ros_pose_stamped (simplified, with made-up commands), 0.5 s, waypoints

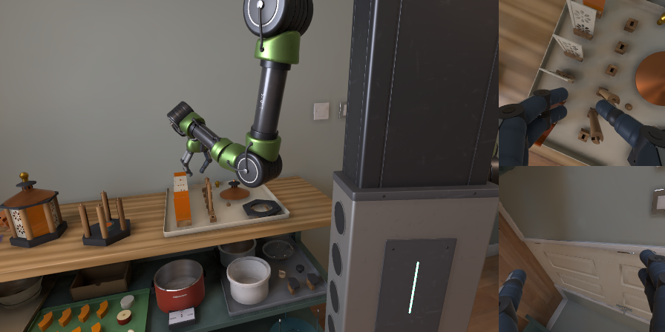R 476 -258 247, 84 -8 -54, 53 -5 84, 126, tips 0 -75 146, 12 74 147, -12 74 147. L 411 510 177, 21 22 -95, 54 -84 -7, 32, tips 0 25 146, 12 -24 147, -12 -24 147. Base. Camera -594 288 487, 96 1 -29, 0 -100 -3
right_pose: {position: {x: 0.4759, y: -0.2585, z: 0.2469}, orientation: {x: 0.649, y: 0.588, z: 0.324, w: 0.357}}
right_gripper: {position: 0.1261}
right_thumb: {thumb_x: 0.0000, thumb_y: -0.0749, thumb_z: 0.1456}
right_index: {index_x: 0.0115, index_y: 0.0737, index_z: 0.1467}
right_middle: {middle_x: -0.0115, middle_y: 0.0737, middle_z: 0.1467}
left_pose: {position: {x: 0.4110, y: 0.5105, z: 0.1771}, orientation: {x: -0.950, y: -0.273, z: -0.132, w: 0.076}}
left_gripper: {position: 0.0322}
left_thumb: {thumb_x: 0.0000, thumb_y: 0.0250, thumb_z: 0.1460}
left_index: {index_x: 0.0115, index_y: -0.0243, index_z: 0.1469}
left_middle: {middle_x: -0.0115, middle_y: -0.0243, middle_z: 0.1470}
base: {forward: 0.0000, left: 0.0000, turn_left: 0.000}

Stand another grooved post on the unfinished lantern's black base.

right_pose: {position: {x: 0.4760, y: -0.2583, z: 0.2470}, orientation: {x: 0.648, y: 0.590, z: 0.324, w: 0.357}}
right_index: {index_x: 0.0115, index_y: 0.0736, index_z: 0.1468}
right_middle: {middle_x: -0.0115, middle_y: 0.0736, middle_z: 0.1468}
left_pose: {position: {x: 0.4413, y: 0.4743, z: 0.1636}, orientation: {x: -0.907, y: -0.421, z: 0.002, w: 0.001}}
left_thumb: {thumb_x: 0.0000, thumb_y: 0.0253, thumb_z: 0.1460}
left_index: {index_x: 0.0115, index_y: -0.0244, index_z: 0.1469}
left_middle: {middle_x: -0.0115, middle_y: -0.0242, middle_z: 0.1472}
base: {forward: 0.0000, left: -0.0002, turn_left: 0.000}
